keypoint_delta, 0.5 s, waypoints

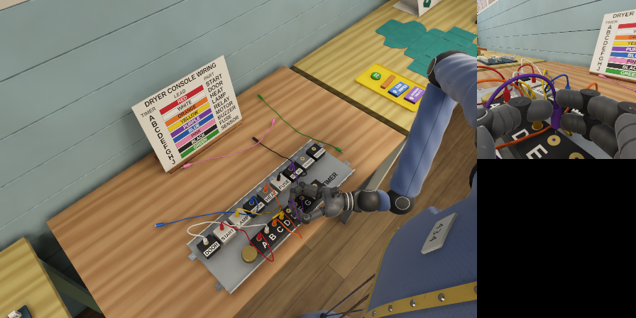R 157 948 522, -100 7 2, 2 6 100, 5, tips 0 -15 158, 15 8 160, -15 15 160. Base. Camera 1031, -1 80 60, 100 2 0

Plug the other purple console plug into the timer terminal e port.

R499501500500502505500501495t500506497i500495497m500495498 B500500501
